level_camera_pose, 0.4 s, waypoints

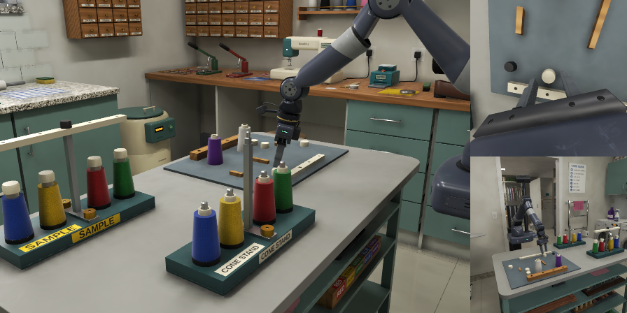R 125 418 1263, -20 98 3, 15 0 99, 48. Base. Camera 1274, 0 31 95, 100 1 0
R531605566480598503515500599048 B500500500

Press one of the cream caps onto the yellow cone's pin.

R531612566
